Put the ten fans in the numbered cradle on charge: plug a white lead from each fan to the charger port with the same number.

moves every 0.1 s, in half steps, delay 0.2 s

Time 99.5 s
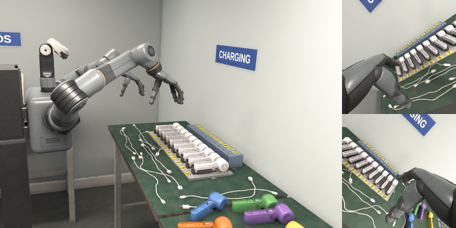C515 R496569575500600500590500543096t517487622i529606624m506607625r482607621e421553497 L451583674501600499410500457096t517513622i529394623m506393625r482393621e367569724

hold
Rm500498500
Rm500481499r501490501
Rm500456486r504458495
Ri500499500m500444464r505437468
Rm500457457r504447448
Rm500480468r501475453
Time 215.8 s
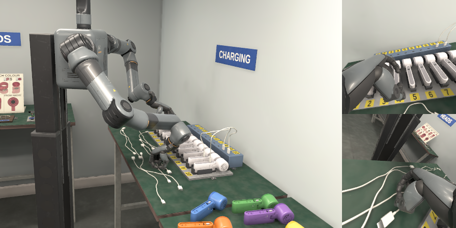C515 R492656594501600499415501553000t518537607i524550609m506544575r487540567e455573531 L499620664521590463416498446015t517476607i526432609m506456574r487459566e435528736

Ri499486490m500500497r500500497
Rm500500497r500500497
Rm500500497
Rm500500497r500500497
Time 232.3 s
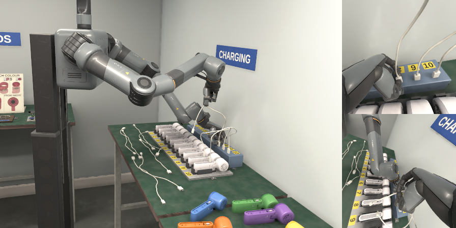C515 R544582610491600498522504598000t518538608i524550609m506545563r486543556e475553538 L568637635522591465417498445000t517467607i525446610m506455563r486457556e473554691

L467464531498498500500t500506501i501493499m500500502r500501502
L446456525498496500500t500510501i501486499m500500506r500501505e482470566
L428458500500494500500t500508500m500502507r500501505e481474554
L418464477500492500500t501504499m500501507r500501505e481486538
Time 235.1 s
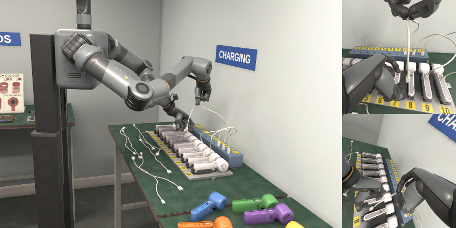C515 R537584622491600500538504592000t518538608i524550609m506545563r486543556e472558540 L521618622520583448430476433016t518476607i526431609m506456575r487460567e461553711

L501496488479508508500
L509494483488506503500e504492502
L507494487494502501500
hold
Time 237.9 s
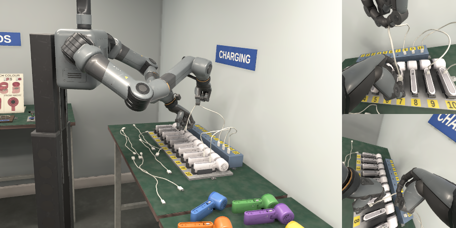C515 R537584622491600500538504592000t518538608i524550609m506545563r486543556e472558540 L522615618513594469428487432008t518471608i525437609m506456575r487460567e470550701

L498500502500500500500t500498500i500505500
L500500500t500497500i500505500
Lt500497500i500505500
Lt500496500i500505500
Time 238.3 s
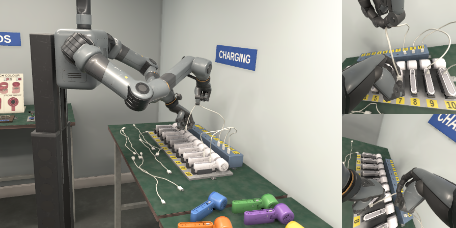C515 R537584622491600500538504592000t518538608i524550609m506545563r486543556e472558540 L522614619513594469429487431003t518469608i525443609m506456575r487460567e470550701

Lt500496500i500505500
Lt500496500
Lt500498498i500502498
Rt501511494i499491493m500499503r500499502 Lt501493496i500507495m500500497r500500498
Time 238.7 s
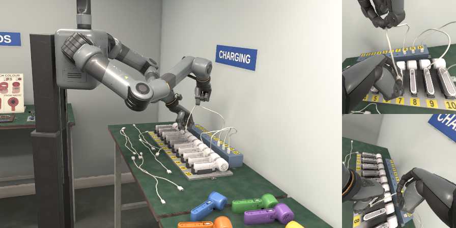C515 R537584622491600500538504592000t518538608i524550609m506545563r486543556e472558540 L522614618513594469429487431000t517466608i524447609m506456575r487460567e470550701

Rt500501498i500503498m500498507r500499505 Lt502488493i499511492r500500497
R500500500t499494500i501511500m500499507r500498509 Lm500500497
Rt499492500i501512500m500500506r500499508 Lt502486494i499512492m500500497r500500497
Ri501511501m500501506 L500500500m500500497r500500497
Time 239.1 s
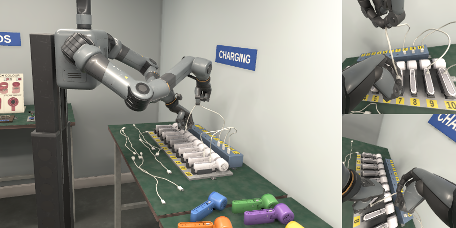C515 R537584622491600500538504592000t518538607i524552608m506543568r487541559e472558540 L522614618513594469429487431000t517465607i524448608m506456572r487460564e470550701

Ri500504500 Lm500500497
R500500500t500499500m500500503r500500501 Li499513492m500500497r500500497
R500498498i500499500 L502502498
R501486490 L514512497500506496500m500500497r500499497e504496498
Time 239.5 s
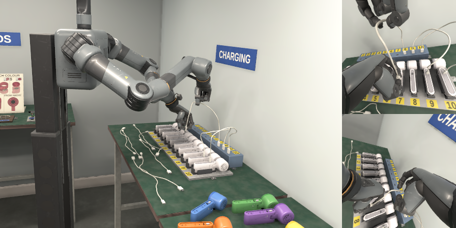C515 R537584622491600500538504592007t517530607i525563609m506544575r487541566e472558540 L522614618513594469429487431000t516465607i524448609m506456568r487460561e470550701

R502472476 L530528495499510490500e504500496
R500456458 L546544494497514486500t504487493m500500497r500499498e501510490
R497442444 L555558491497518484500e497518486
R493442440 L551558491497518484500e497520484
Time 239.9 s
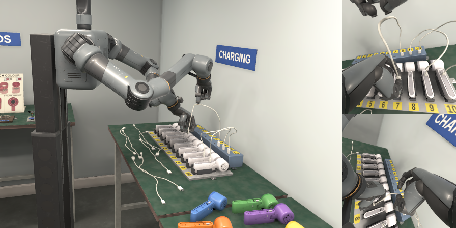C515 R537578617491600500538504592006t517530607i525562609m506544575r487541567e472557537 L528620617516593467424491436000t516465608i524448609m506456565r487459558e470551699

R491450447500500500500 L542554494497514486500i499513491m500499499r500499499e497520484
R491464461 L530546497497510490500
R494478476 L520538498497508494500
R499490488 L510528499498504496500
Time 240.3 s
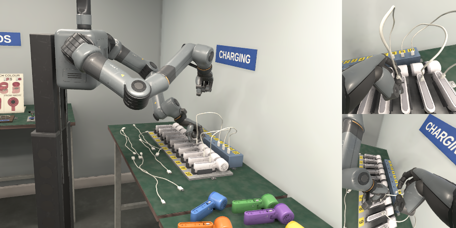C515 R536568606491600500539503592006t517530607i525562609m506544575r487541567e471554530 L538632616521591464417497445000t517465608i524448609m506455564r487458557e470555696

R500496498 L504518500
hold
hold
hold
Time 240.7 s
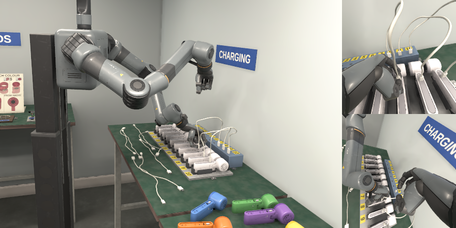C515 R535566605491600500539504592006t517530607i525562609m506544575r487541567e471553529 L540636616522590462416498447000t517465608i524448609m506455563r486458557e469558694

hold
L500504500
L500508500
L498508500
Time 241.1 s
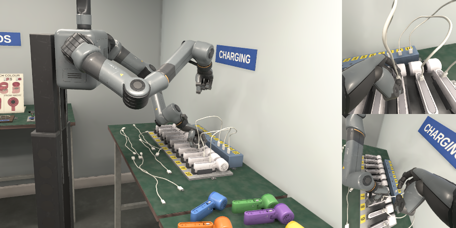C515 R535566605491600500539504592006t517530607i525562609m506544575r487541567e471553529 L540636616522590462416498446000t517465608i524448609m506455563r486458557e469558694

L498508500
L500508500
L500508500
L500510500
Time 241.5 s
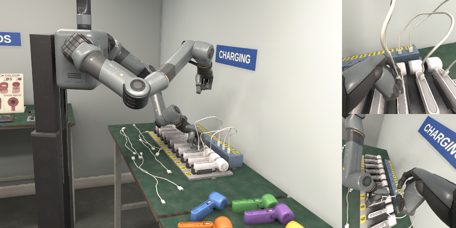C515 R535566605491600500539504592006t517530607i525562609m506544575r487541567e471553529 L539638616522590462416498446000t517465608i524448609m506455563r486458557e469558694

L500512502
hold
hold
hold
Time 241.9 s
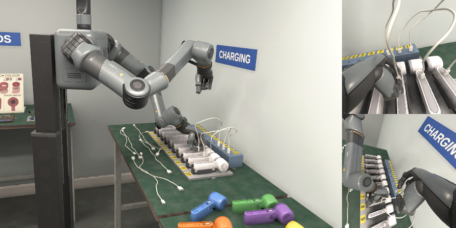C515 R535566605491600500539504592006t517530607i525562609m506544575r487541567e471553529 L540639616522590462416498447000t517465607i524448609m506455563r486458557e468559693

L498510500498502500500t504485492i499514489r500499500
L498514500498506500500
L498516500i499515489
L498518502
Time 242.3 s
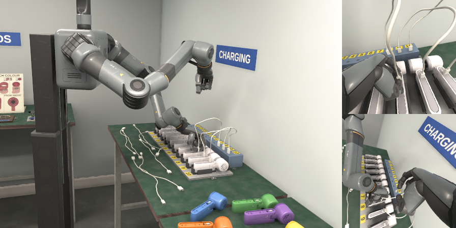C515 R535566605491600500539504592006t517530607i525562609m506544575r487541567e471553529 L540640616521589461414498448000t517465607i524448609m506455563r486457556e468560693

L496518500504500496500e499504492
L496518498505500494500
L500518500499500506500
L502516502494500519500
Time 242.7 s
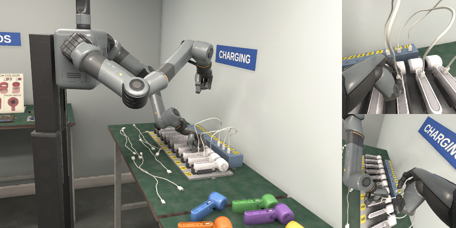C515 R535566605491600500539504592006t517530607i525562609m506544575r487541567e471553529 L539640616524589462414501449000t518465607i524448608m506455563r486457557e468560693

L500516500497500508500t502484493i499514491
L498514500503500494500
L498510500
L498506500502500502500
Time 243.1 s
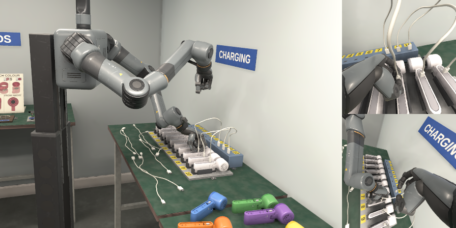C515 R535566605491600500539504592006t517530607i525562609m506544575r487541567e471553529 L539641616521589460414498449000t518466607i524448608m506455563r486457557e468559693

L500504500
hold
hold
R491520485500490500500t500498500i500502500 L500502498t501492496i499508495
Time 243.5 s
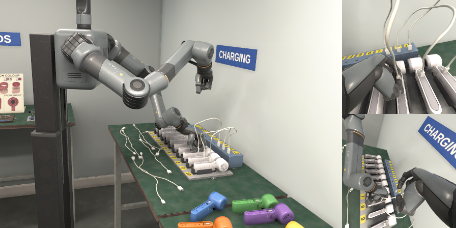C515 R535566605491600500539504592006t517530607i525562609m506544575r487541567e471553529 L539640616521590461414498449000t518465607i524448609m506455563r486457557e468559693

R479540470500482498500 L500500498t500500499i500501500
R468560453500474498500 Lt500501500i500499500
R459572443500466498500 L498496502t500502500i500498500
R454578438500464498500 L494484519t500502500i500497500
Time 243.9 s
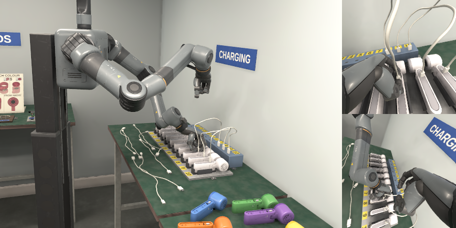C515 R531574599492600498527504596008t517529607i525564609m506544575r487541567e466557524 L539640616520590461414498449000t517466607i524448609m506455563r486457557e468559693

R455578440500464498500 L485470537t500503500i500497499e494476545
R455578442500464498500 L463458553t500508502i501489500m500501504r500502504e484466566
R453578442500464500500 L439450560t500510501i501487500m500500506r500503506e471464577
R453578440502464500500 L422450555500498500500t500507501m500500506r500502507e462464576
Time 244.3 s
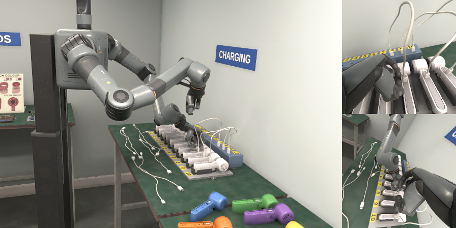C515 R521591585495600497500503600009t517529607i526564609m506544575r487541567e455562516 L535635623520590461414498449005t517470607i525442608m506455564r486457557e466555702

R454580438502462498500 L412454548t500502499m500500506r500501506e460466568
R456580438500462498500 L411458540500498502500m500500505r500500504e459470560
R454580438500464498500 L419462537502498502500m500501504e460472552
R455580440502464498500 L440474527502498502500r500500501
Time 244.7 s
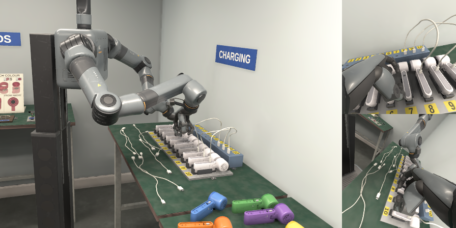C515 R513606574496600497476502597009t517529607i526564609m506544575r487541567e448564511 L520625633521590462415498448016t517476608i526432609m506456571r487460565e460549714

R457580440502464498500 L463484517500498502500r500500501
R456580438500464500500 L483494508m500500501
R457578440500464500500 L496498502
R459576441502464498500 L500500500
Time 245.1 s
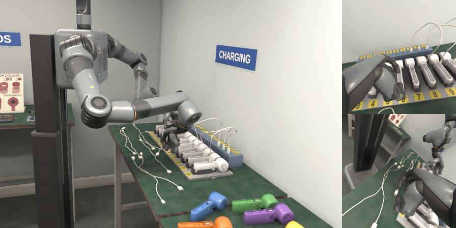C515 R503623561499600497451502587009t517529607i526564609m506544575r487541567e440566507 L509620638521590462415497447015t517476607i526432609m506456574r487460566e453545722

R461570447502466498500
R470552458502476500500
R480534474500484500500
R489516487
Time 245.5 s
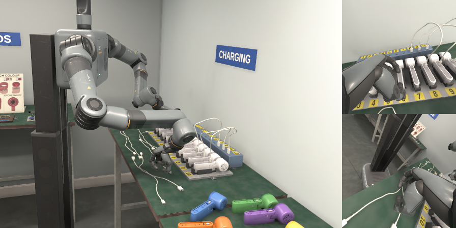C515 R494640547499600499429500571009t517529607i526564609m506544575r487541567e435567505 L508620638520590462415497447015t517476607i526432609m506456575r487460567e453544723

hold
hold
hold
hold
R500518504500498500500
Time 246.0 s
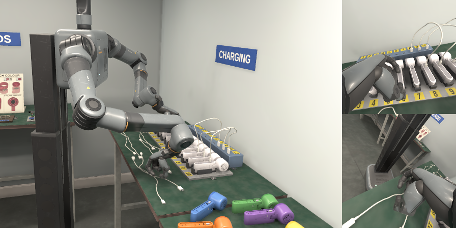C515 R492642546500600499427501568009t517529607i526564609m506544575r487541567e435567505 L508620638520590462415497447015t517476607i526432609m506456575r487460567e453544723

R499536508500496500500
R499544510500496498500
R499546508
R498540504
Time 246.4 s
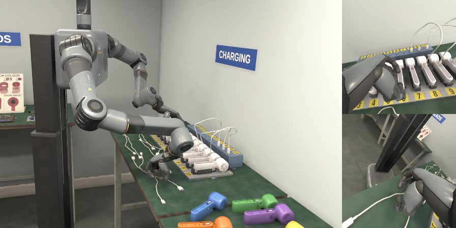C515 R492648547500600498426501567009t517529607i526564609m506544575r487541567e436569508 L508620638520590462415497447015t517476607i526432609m506456575r487460567e453544723

R498532502
R500522500
R500512500
R500506500
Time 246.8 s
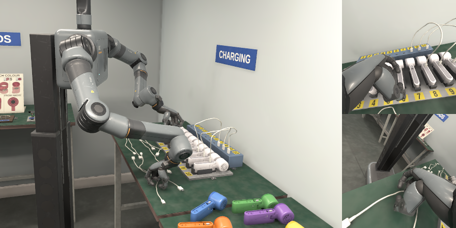C515 R492656548500600498425501567009t517529607i526564609m506544575r487541567e437571511 L508620638520590462415497447015t517476607i526432609m506456575r487460567e453544723

Rt501500501i500500501
R500504500
hold
Rt501502501i500498501
Rt500504501i499496501
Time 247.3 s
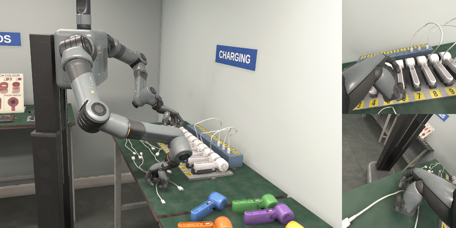C515 R492656548501600498425502567009t517529607i525564608m506544575r487541567e437571511 L508620638520590462415497447015t517476607i526432609m506456575r487460567e453544723

R500506498t500504500
R502506498i500495500
Ri500495500
Rt500502500
Ri500496501
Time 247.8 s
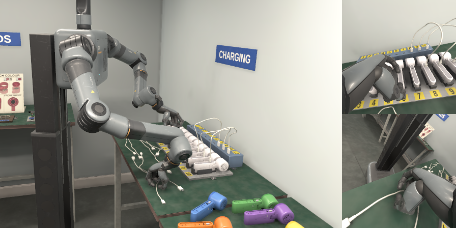C515 R492656548500600498426502567003t517532607i525560608m506544575r487541567e437571511 L508620638521590462415497447015t517476607i526432609m506456575r487460567e453544723

Rt500503501i500496501
Rt500503501i500496501
Rt500504501i500496501
Ri500496500
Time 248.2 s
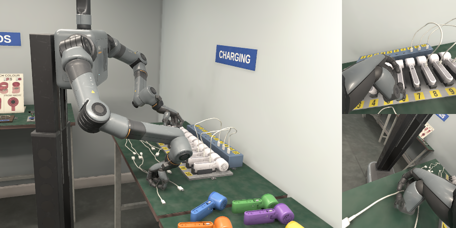C515 R492656548501600498426502567000t518534607i525555608m506544575r487541567e437571511 L508620638521590462415497447015t517476607i526432609m506456575r487460567e453544723

Rt500504500i500496499
Ri500496499
Rt500504500i500496499
Rt500502499i500497498m500500499
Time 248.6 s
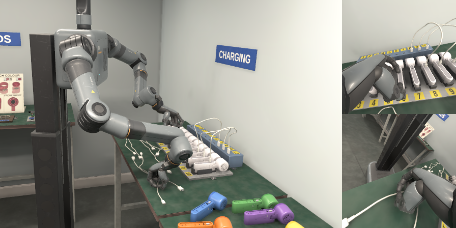C515 R492656548501600498426502567000t518537607i524551609m506544575r487541567e437571511 L508620638521590462415497447015t517476607i526432609m506456575r487460567e453544723

Rt501509495i499491494m500500497r500500498
Rt502515492i499486490r500500497
Rt502516492i499486490m500500497
Rm500500497r500500497
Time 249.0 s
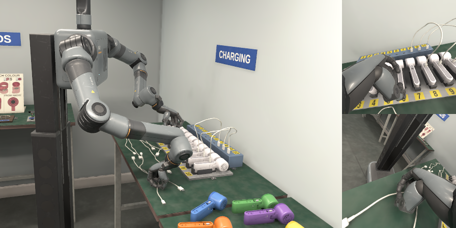C515 R492656548501600498425502567000t518537607i524550608m506544573r487541566e437571511 L508620638520590462415497447015t517476607i526432609m506456575r487460567e453544723

Ri499486490m500500497r500500497
Rm500500497
Rm500500497r500500497
Rm500500497
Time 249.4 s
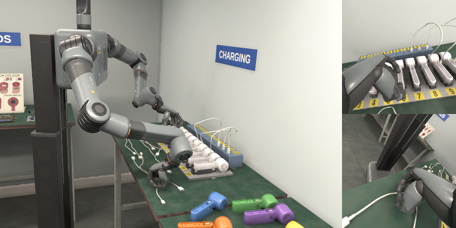C515 R492656548501600498425502567000t518538607i524550608m506544570r487541562e437571511 L508620638520590462415497447015t517476607i526432609m506456575r487460567e453544723

Rm500500497r500501497
Rm500500497r500501497
Rm500500497
Rm500501498r500501498
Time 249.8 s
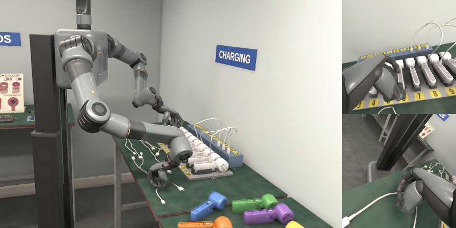C515 R492656548501600498425502567000t518538607i524550608m506544567r487541559e437571511 L508620638520590462415497447015t517476607i526432609m506456575r487460567e453544723

R498502500
R500484504500506502500
R503460510500514502500
R506434524498524502500t502516491i499485489
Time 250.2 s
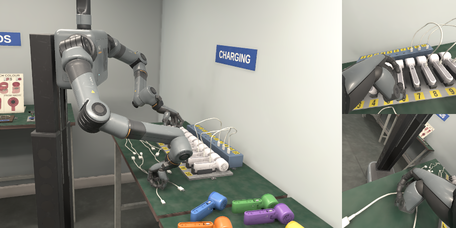C515 R492655548500600498426502567000t518538607i524550609m506545564r486542556e437571511 L508620638520590462415497447015t517476607i526432609m506456575r487460567e453544723

R503418540496530502500
R507414552494534505500
R509418557496534504500
R511420561496532504500
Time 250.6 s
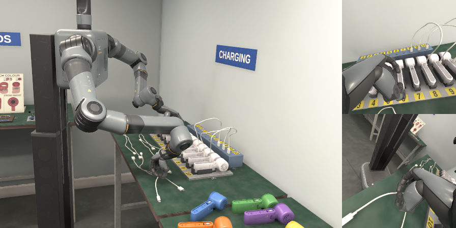C515 R493643553499600497437502578000t518538608i524550609m506545564r486542556e434569507 L508620638520590462415497447015t517476607i526432609m506456575r487460567e453544723

R511422561497532506500
R512424563499532506500
R512424565498532504500
R512424567498530504500
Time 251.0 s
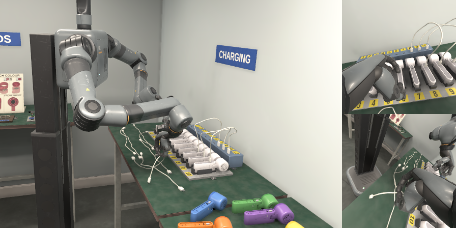C515 R495625566495600494458503591000t518538608i524550609m506545564r486542556e435569507 L508620638520590462415497447015t517476607i526432609m506456575r487460567e453544723

R512426567499530506500
R512428567499532506500
R512428567499532506500
R512428567498530504500
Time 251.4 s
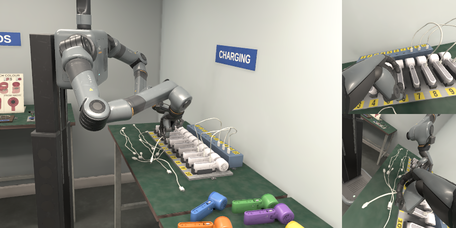C515 R498609580490599494480504598000t518538608i524550609m506545564r486542556e439569509 L508620638520590462415497447015t517476607i526432609m506456575r487460567e453544723

R512430567498528504500
R511442557500524504500
R508454541500518504500
R504458522500510502500
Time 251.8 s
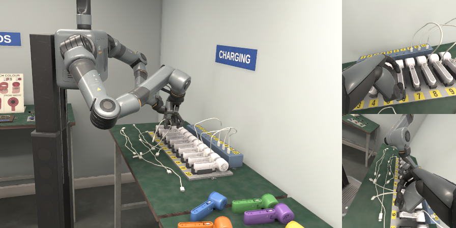C515 R501592596485599496504505600000t518538608i524550609m506545564r486542556e449568516 L508620638520590462415497447015t517476607i526432609m506456575r487460567e453544723

R501456506
R500456500
R496460498
R482462502
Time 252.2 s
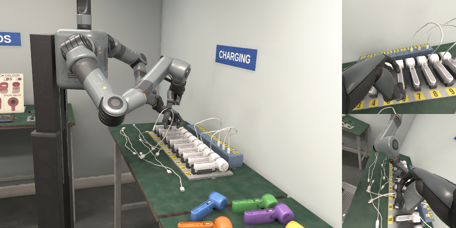C515 R501584601483599497511505599000t518538608i524550609m506545564r486542556e452567518 L508620638520590462415497447015t517476607i526432609m506456575r487460567e453544723

R468466507 L498502498
R460466507 L489510491
R460466505 L478520478
R476464504 L467534463
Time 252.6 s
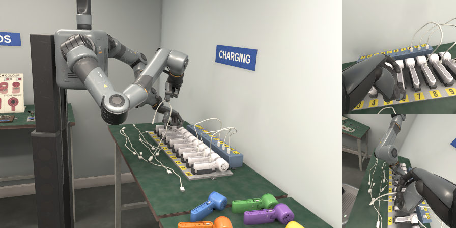C515 R497574602483599497511505599000t518538608i524550609m506545564r486542556e454565517 L508621637520590462415497447015t517476607i526432609m506456575r487460567e453545722

R492460501 L456546452e507552463
R500458500 L454548452e506552459
R500458500 L458542457502500498500e503546464
R500464500 L469532471
